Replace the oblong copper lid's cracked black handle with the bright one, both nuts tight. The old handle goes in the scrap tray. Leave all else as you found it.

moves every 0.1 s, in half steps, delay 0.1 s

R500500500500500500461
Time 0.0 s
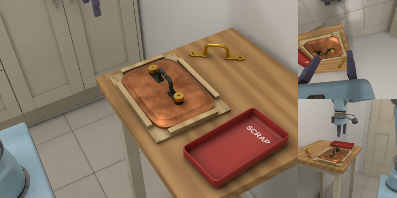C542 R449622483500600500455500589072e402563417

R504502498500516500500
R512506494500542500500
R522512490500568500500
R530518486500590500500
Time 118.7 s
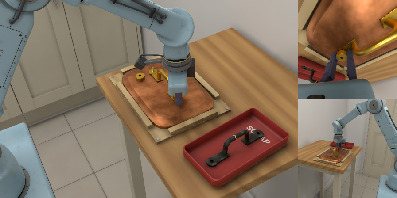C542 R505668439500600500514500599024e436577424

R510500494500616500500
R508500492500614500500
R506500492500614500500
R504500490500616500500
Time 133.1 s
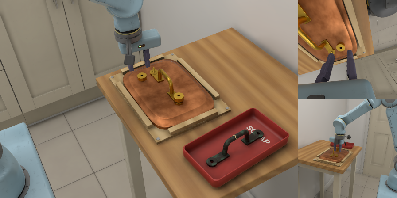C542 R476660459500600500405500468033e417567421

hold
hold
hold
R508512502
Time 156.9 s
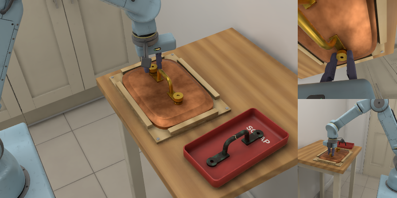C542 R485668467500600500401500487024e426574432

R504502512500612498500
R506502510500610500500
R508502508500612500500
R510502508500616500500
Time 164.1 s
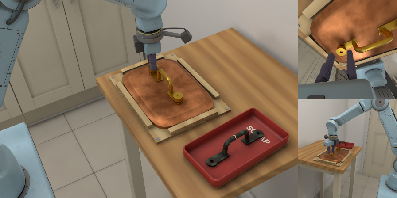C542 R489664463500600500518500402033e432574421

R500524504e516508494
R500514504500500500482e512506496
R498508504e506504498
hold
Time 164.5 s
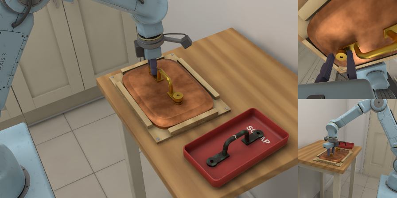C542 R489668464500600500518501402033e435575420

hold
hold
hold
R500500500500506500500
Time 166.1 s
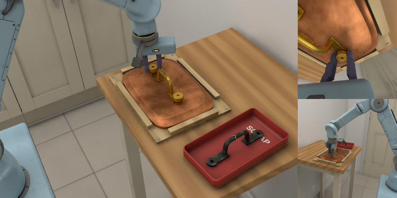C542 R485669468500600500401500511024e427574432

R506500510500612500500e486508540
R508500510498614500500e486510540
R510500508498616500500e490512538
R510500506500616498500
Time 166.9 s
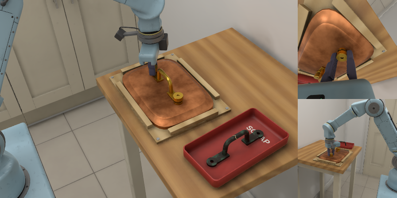C542 R489669470500600500528500596024e422579447

R508500494500616500500
R506500492500618500500
R504500490500618498500e482524544
R502500490500616498500e480526546
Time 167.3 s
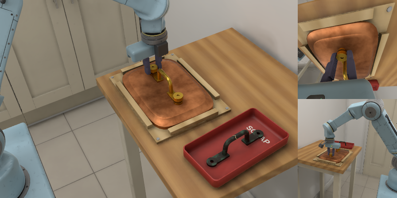C542 R491669468499600500592501539024e420583455

R500500490500618498500e482526546
R498500490500616498500e480528546
R494500492500618498500
R492500492500618498500
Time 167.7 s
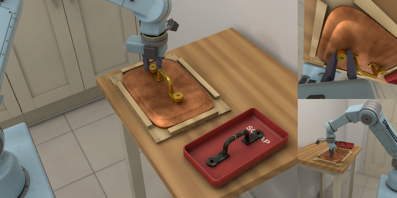C542 R491669466499600500589501454024e416588464

R490500494500614498500
R488500496500592500500
R492500498500564500500
R496500500500534500500
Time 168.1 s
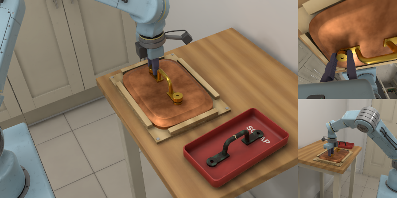C542 R490669465500600500530500405024e412596474

hold
hold
R498502502500502500510
R498502502500502500508
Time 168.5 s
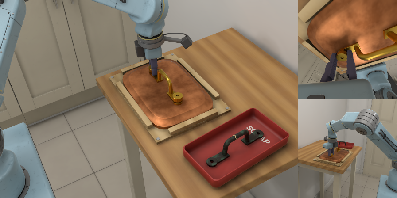C542 R489669464500600500517500401024e411598476

hold
hold
R498498502
R498492498
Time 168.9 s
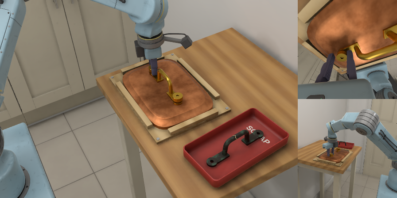C542 R489669464501600500515500401032e411598476

R498484498
R500478498
R502470498
R500454498
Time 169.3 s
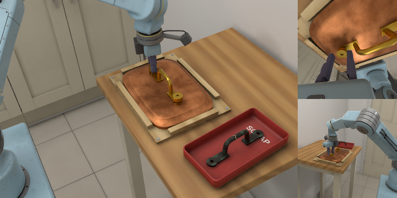C542 R489665464501600500516500401032e410596475

R500438498500500502512
R500426500
R500428500500500500500
R500442500
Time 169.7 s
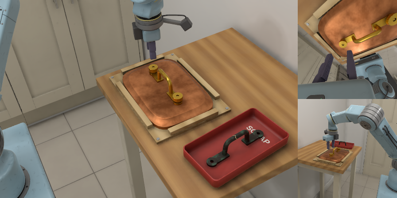C542 R489653464500600500516500401042e409591470

R500464500
R500484500
R500496500
hold
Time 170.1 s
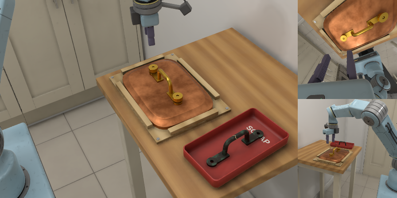C542 R489644464500600500516500401044e408587467

hold
hold
hold
hold
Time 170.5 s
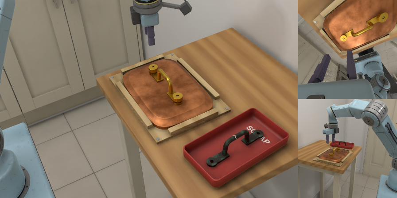C542 R489644464500600500516500401044e408587467

hold
hold
hold
hold
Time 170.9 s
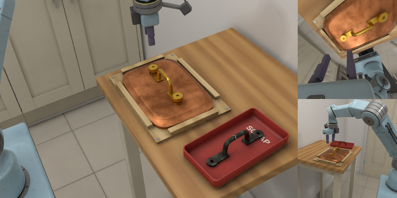C542 R489644464500600500516500401044e408587467

done
